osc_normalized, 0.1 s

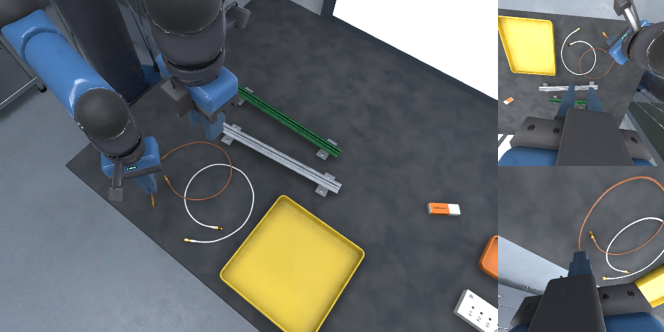R 536 -236 45, 13 -1 -99, 50 86 6, 1. L 626 -132 264, 0 0 -100, -100 -3 0, 24. Camera 873 -288 705, -31 31 -90, 70 72 1

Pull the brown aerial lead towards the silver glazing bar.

[-0.021, -0.020, 0.032, 0.001, -0.134, -0.060, 1.00, 0.009, -0.021, -0.014, 0.001, 0.001, -0.115, 0.49]
